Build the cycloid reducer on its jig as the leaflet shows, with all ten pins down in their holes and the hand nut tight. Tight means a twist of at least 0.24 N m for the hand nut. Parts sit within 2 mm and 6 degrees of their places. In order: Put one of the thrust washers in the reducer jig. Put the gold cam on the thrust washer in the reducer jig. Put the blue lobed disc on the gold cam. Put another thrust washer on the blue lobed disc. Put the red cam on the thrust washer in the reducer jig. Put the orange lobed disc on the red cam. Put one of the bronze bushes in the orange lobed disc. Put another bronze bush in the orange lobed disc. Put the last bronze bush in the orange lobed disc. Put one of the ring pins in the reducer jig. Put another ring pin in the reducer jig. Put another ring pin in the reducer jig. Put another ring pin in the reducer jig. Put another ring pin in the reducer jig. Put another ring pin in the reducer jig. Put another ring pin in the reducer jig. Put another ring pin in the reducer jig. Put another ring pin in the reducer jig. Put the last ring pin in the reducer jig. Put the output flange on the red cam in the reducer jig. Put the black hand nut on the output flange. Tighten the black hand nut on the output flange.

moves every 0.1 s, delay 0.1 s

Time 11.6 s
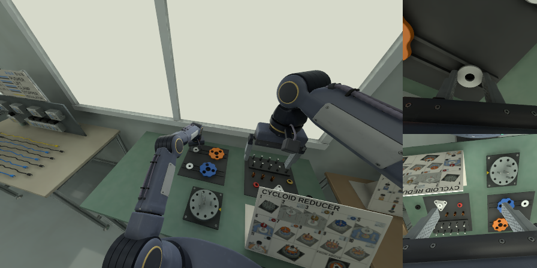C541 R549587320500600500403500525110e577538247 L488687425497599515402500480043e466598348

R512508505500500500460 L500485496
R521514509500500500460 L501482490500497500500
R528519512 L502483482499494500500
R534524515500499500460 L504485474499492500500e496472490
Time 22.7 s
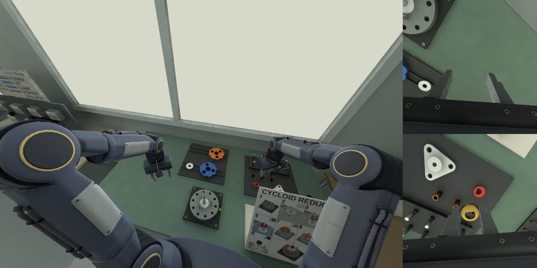C541 R583663359501600500406501466031e585560294 L451649344500600500405500470061e434539286

R448494493500483500500
R448494490500484500500
R449493488500484500500
R449493485500483500500
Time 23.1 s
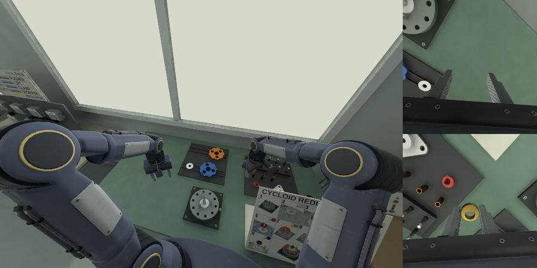C541 R560661355500600500417500444031e578557294 L451649344500600500405500470061e434539286

R450493482500482500500
R451493479500482501500
R453494477500483501500
R454494475500483500500
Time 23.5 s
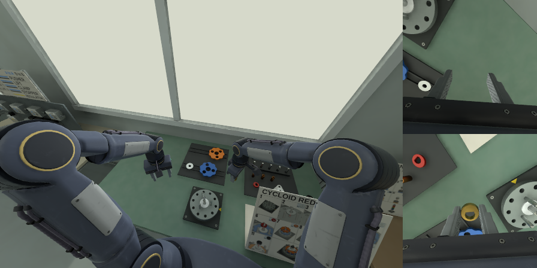C541 R539658348500600500435500424031e570554293 L451649344500600500405500470061e434539286

R455494474500484500500
R455494473500484500500
R456494472499484500500
R462494476499486500500
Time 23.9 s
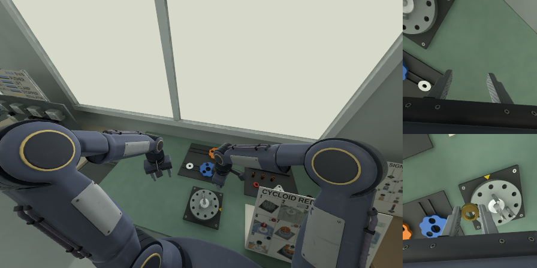C541 R519656337501600500455501411031e563551291 L451649344500600500405500470061e434539286

R468496479500487501500
R475502484500490501500
R482509488500493500500
R489513492500496500500
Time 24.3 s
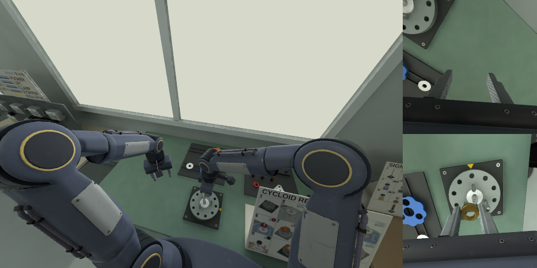C541 R506656329500600500472500404031e557550291 L451649344500600500405500470061e434539287

R496512496
R500507498
hold
hold
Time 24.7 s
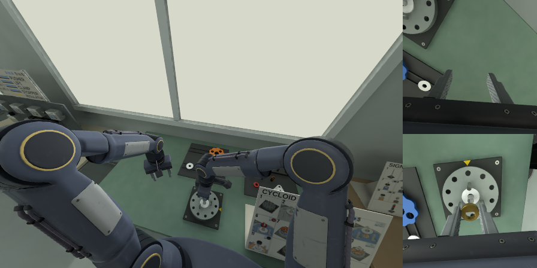C541 R504661328500600500474500404031e553552293 L451649344500600500405500470061e434539286

hold
R501499499
hold
R502499499
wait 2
R501500499
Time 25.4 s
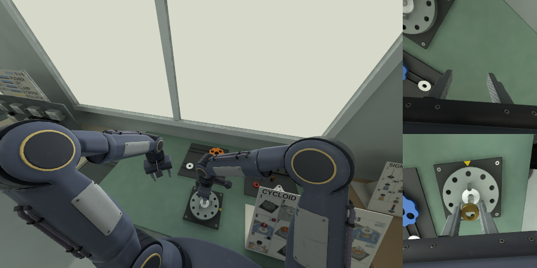C541 R505661328500600500474500404031e554552293 L451649344500600500405500470061e434539286

hold
R501501499
R500506498
R500513497
R500521497
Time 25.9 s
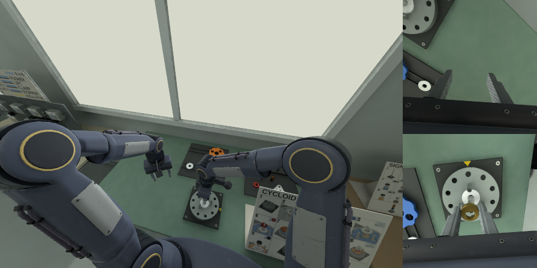C541 R505663328500600500474500403031e553552294 L451649344500600500405500470061e434539287

R500526498
R500523499
R500517499
R500511499
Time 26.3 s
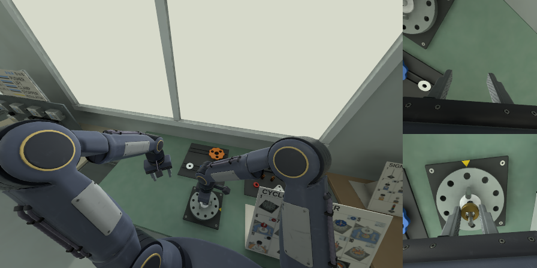C541 R504673327500600500474500403031e550556298 L451649344500600500405500470061e434539286

R501509499
R501511499
R501513499
R501512499
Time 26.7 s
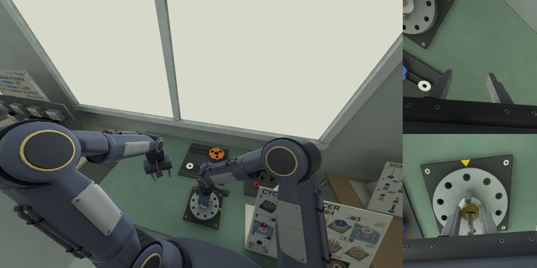C541 R504679327500600500474500403031e547560302 L451649344500600500405500470061e434539286

R500508499
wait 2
R501500499
hold
R501500499500500501510
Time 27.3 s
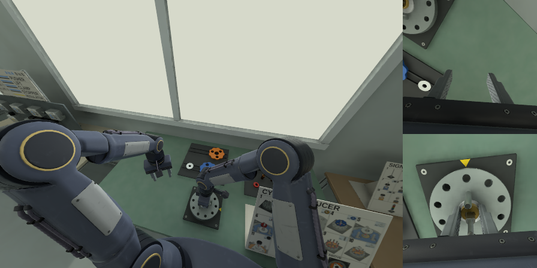C541 R504681327500600500474500404031e546561303 L451649344500600500405500470061e434539286

R501500499500500500509
hold
hold
hold
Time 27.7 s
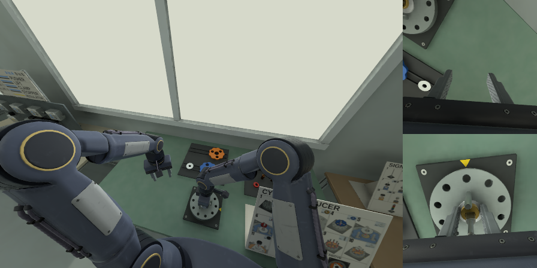C541 R504681327500600500474500404041e546561303 L451649344500600500405500470061e434539286

hold
R500496499
R500489499
R500480499
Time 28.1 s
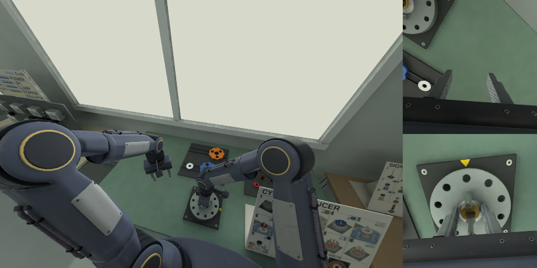C541 R504679327500600500474500404040e547560302 L451649344500600500405500470061e434539286

R501471498
R501464498
R501461499
R501463504
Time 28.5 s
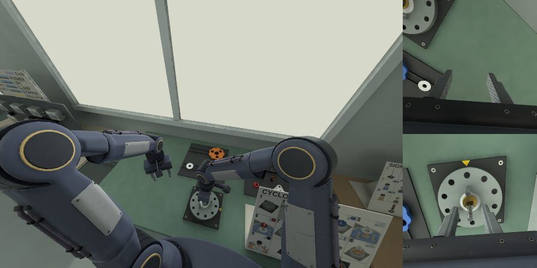C541 R504667327500600500474500404040e551555297 L451649344500600500405500470061e434539286

R503469513
R505482521500501500540
R507496528500502500540
R508508534500502500540
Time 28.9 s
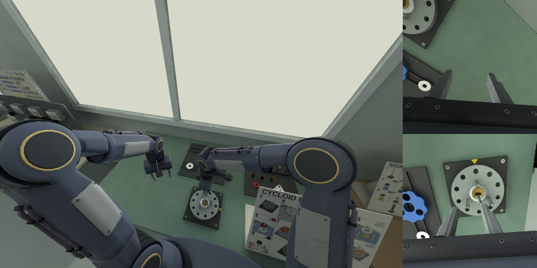C541 R505656334500600500473500404040e555552293 L451649344500600500405500470061e434539287

R508514539500502500540
R509517543501502500540
R509517545501503500538
R510517545501503500500
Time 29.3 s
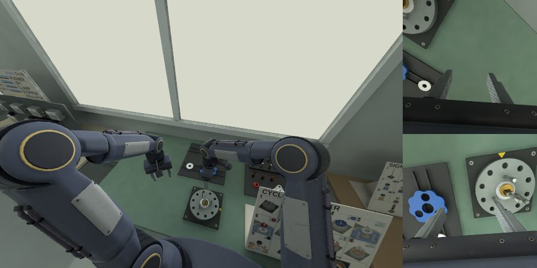C541 R509663352500600500470500405093e554560302 L451649344500600500405500470061e434539286

R510518546501503500500
R509518542
R508515537501502500500
R507515529
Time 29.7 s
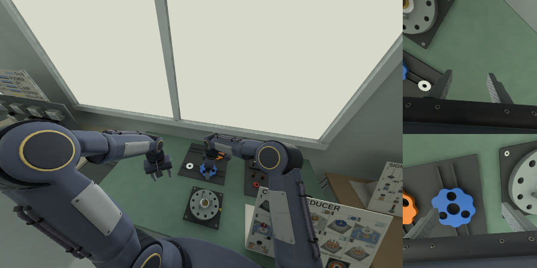C541 R513671371500600499466500406110e552574313 L451649344500600500405500470061e434539286

R505518522501501500500
R503519514501501500500
R502516506
R501510500
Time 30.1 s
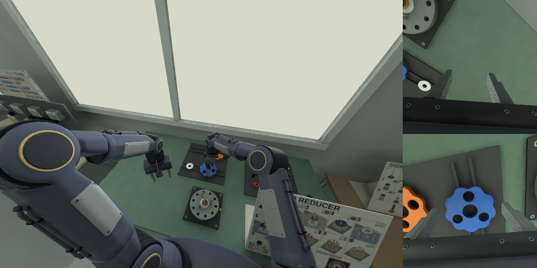C541 R514678380501600500464500407110e550585318 L451649344500600500405500470061e434539286

hold
hold
hold
R501504499500500501500
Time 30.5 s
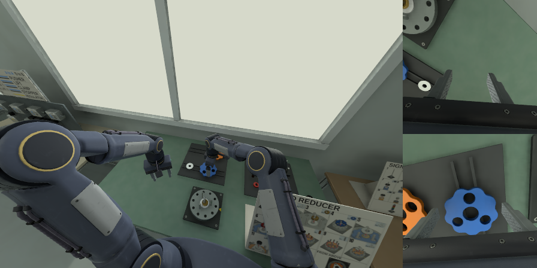C541 R514680380501600500464501407110e549586319 L451649344500600500405500470061e434539286

R501509499
R501512499
R500511499
R500510499
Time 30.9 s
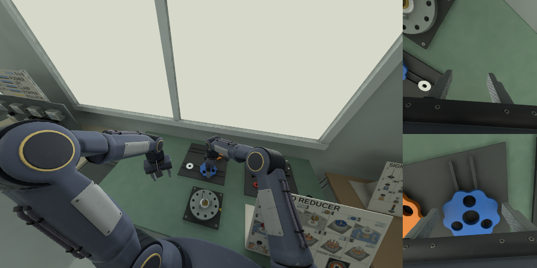C541 R514685380500600500464500407110e549589320 L451649344500600500405500470061e434539286

R500508499
R501504499
hold
R501499499500500500460
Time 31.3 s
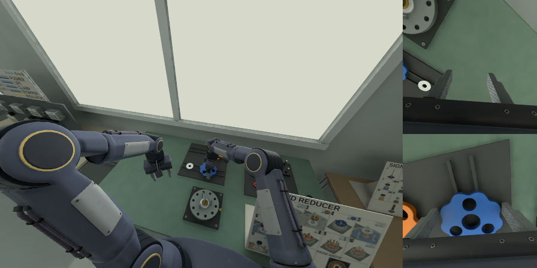C541 R515687380500600500464500407110e549590321 L451649344500600500405500470061e434539286

R500499499500500500460
R500499499500500500460
hold
R501499498500500500460
R501499498500500500490
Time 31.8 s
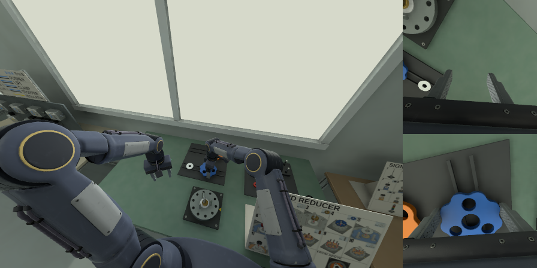C541 R514687380500600500464500407101e549590321 L451649344500600500405500470061e434539286

R501499499500500500490
R501499499500500500490
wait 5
R500492499
R500483498
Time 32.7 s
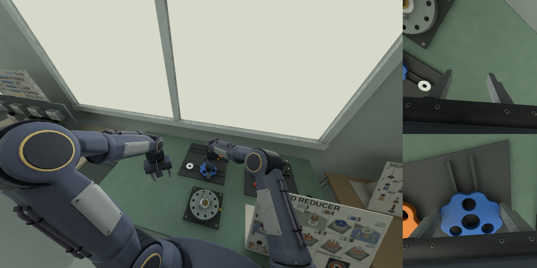C541 R515687380500600500464500407101e549590321 L451649344500600500405500470061e434539286

R500472496
R500465491e507478491
R499460481500499500500e511470486
R498461470500498500500
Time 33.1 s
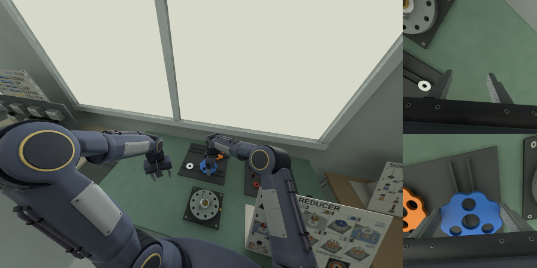C541 R514675377500600500464500407101e551583318 L451649344500600500405500470061e434539286

R496469460500497500500
R495476452
R495484449499498500500
R494486448499497500500
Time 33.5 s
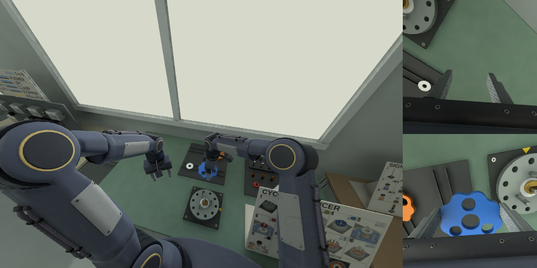C541 R512662360500600501468501405101e555567308 L451649344500600500405500470061e434539286

R494488449499497500500
R495488449500497500500
R496489456500497500500
R496492462
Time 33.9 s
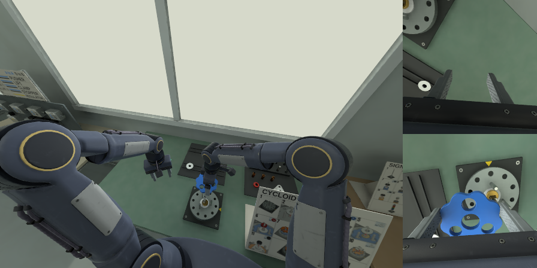C541 R510657337500600501473501404101e558553294 L451649344500600500405500470061e434539287

R497499469499499500500
R498506476
R499511486500499500500
R500511494
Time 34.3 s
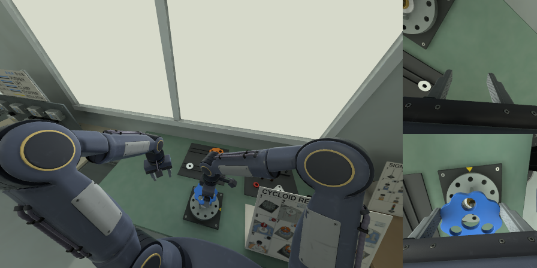C541 R508658327500600500474500403101e558550291 L451649344500600500405500470061e434539287

R500507498
R501502498
hold
hold
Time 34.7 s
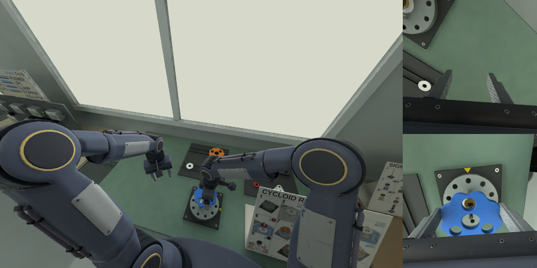C541 R508661326500600500474500403101e557551292 L451649344500600500405500470061e434539286

R500505500
R500512500
R500516499
R500517498
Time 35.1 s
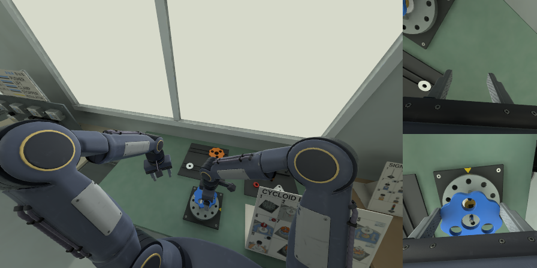C541 R508666326500600500474500403101e555553294 L451649344500600500405500470061e434539286

R501514499
R501512499
R501512499
R500514499
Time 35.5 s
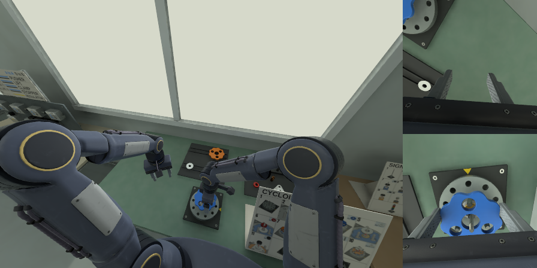C541 R508671326500600500474500403101e553555297 L451649344500600500405500470061e434539286

R500515499
R501515499
R501512499
R500509499
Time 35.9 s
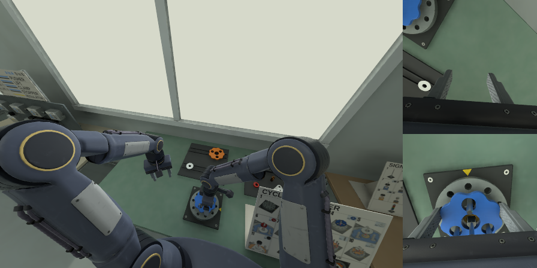C541 R508678326500600500474500403101e550558300 L451649344500600500405500470061e434539286

R500507499
R501506499
hold
hold
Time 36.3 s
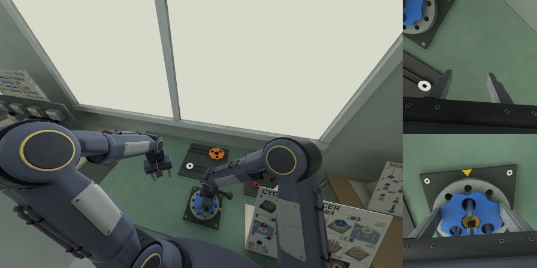C541 R508681326500600500474500403101e549560302 L451649344500600500405500470061e434539286

hold
hold
R500500499500500500510
hold
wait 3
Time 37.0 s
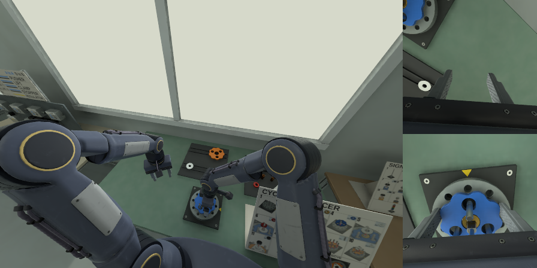C541 R508681326500600500474500403101e549560302 L451649344500600500405500470061e434539286

R501499499
R501495499 L502501501
R501488499 L505504505
R501478499 L509509512
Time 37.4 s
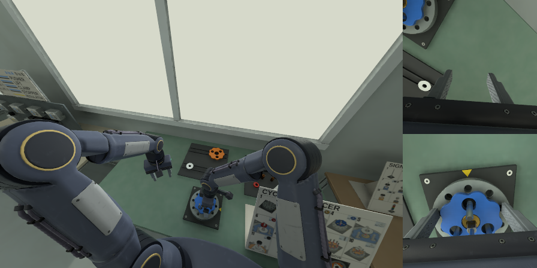C541 R508680326500600500474500403110e550559301 L452649345500600500405500470061e435539288

R501468499 L513513519
R501461499 L516517524
R502457499 L520521530
R507459502500501500460 L522524533500499500500
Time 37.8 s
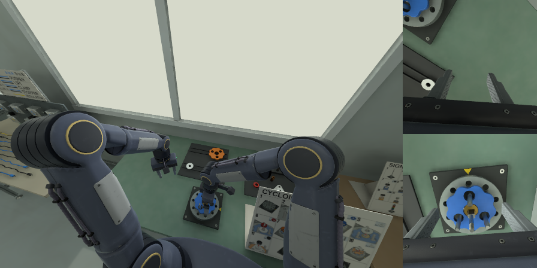C541 R509668326500600500474501403110e554554295 L457655352500600500405500470061e440542298

R517466507500503500460 L523524534
R526476511499505500460 L522524534501499500500
R534487514499506500500 L522524534
R540494518500508500500 L523525534
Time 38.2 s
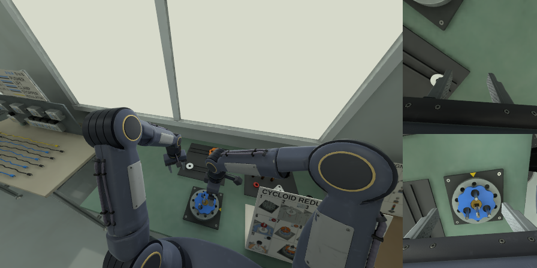C541 R517653330500600500469500405105e565548287 L467667369500600499405499469061e453553320

R545497520501509500460 L522523533
R548497521500509500460 L519521530501499500500
R549497520500509500462 L516517524
R551497518500510500500 L512513518
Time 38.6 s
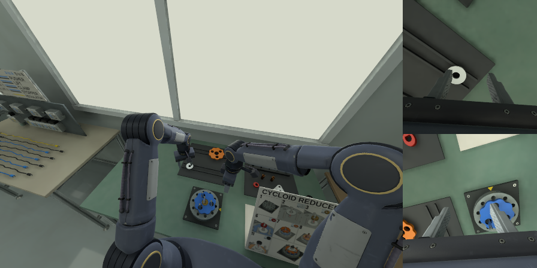C541 R534651338500600500459500409063e571549285 L475676382499600499405499468061e458562329

R551497514500510500500 L508508512
R553497509501510499500 L505504507
R552497504501510499500 L502501502
R554497500500511500500
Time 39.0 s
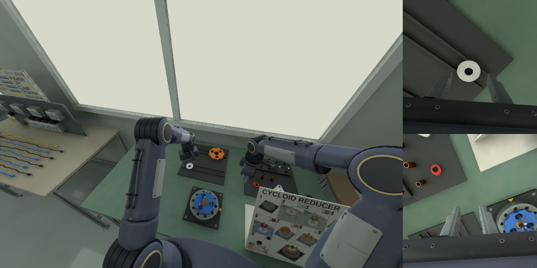C541 R556650345500600500446500416032e579550282 L479681388499600500405499468061e462568333

R554497495500510500500
R554498490500510500500
R552497485500510500500
R550497482500510499500
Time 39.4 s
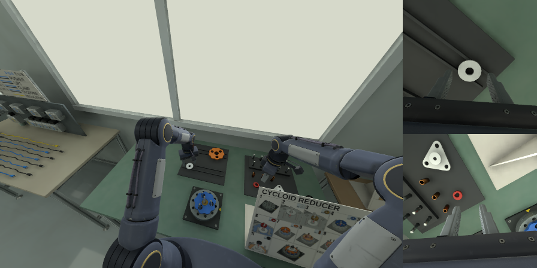C541 R579649343499600500433500426032e587550277 L479681388500600500405500468061e462568334

R550497481500509499500
R545498481500508500500
R538498484500507500500
R530498488500506499500
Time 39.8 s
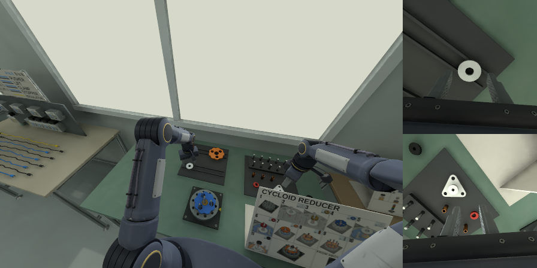C541 R603649335499600500423500437032e593549268 L479681388500600500405500468061e461568334

R520498491500504500500
R511499494500502500500
R504499497
hold
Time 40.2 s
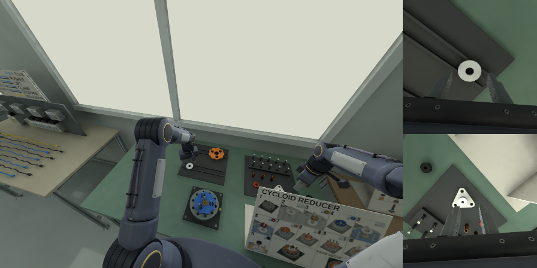C541 R611648332499600500420500441032e594549267 L479681388499600500405500468061e461568334

hold
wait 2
R498499499
hold
R498499499
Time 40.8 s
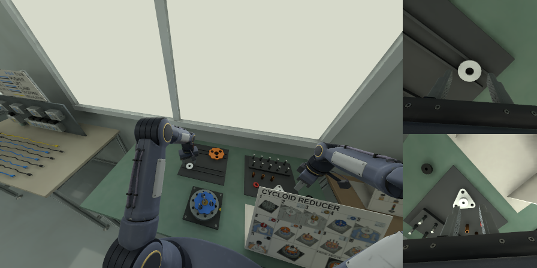C541 R611648332500600500419500441032e594549267 L479681388499600500405500468061e462568334

hold
hold
L499506500500499499500
L499513501
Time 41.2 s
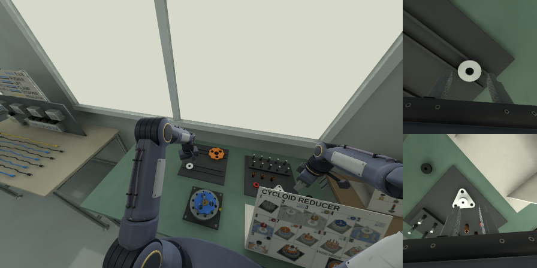C541 R610648332500600500419500441032e594549267 L479681388499600500405500468061e462568334

L499515501
L500512500
hold
L500502499
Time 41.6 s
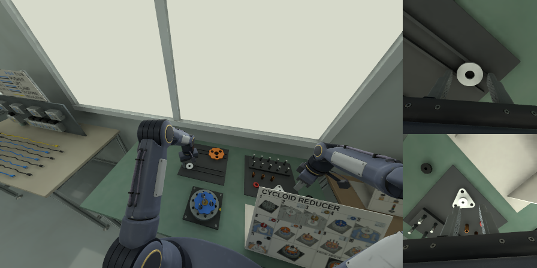C541 R610648332500600500419500441032e594549266 L479687389500600500406500467061e462572336

hold
L499499499500500500460
L499499499500500500460
L499499499500500500460
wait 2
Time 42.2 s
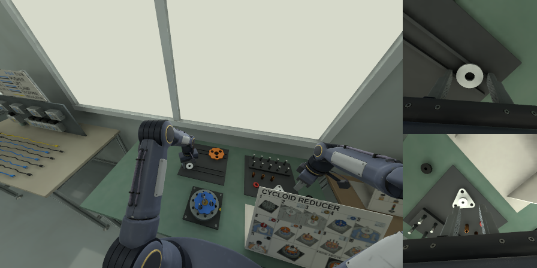C541 R610648332500600500419500441032e594549267 L479687389500600500406500467052e462572337

L500499499500500500460
L500499499500500500490
L500499499500500500490
L499500499500500500490
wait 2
L500499500
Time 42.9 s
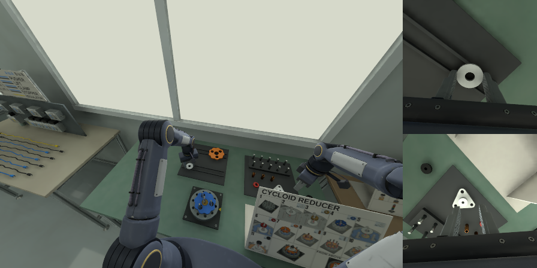C541 R610648332500600500419500441032e594549267 L479687389500600500406500467045e462572337

hold
hold
hold
L499492498
L500485497
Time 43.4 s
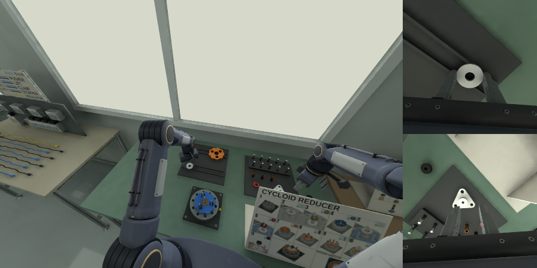C541 R610648332500600500419500441032e594549267 L479687389500600500406500467045e462571336

L503481491
L506480483500501500500
L508482475
L511484468500501500500
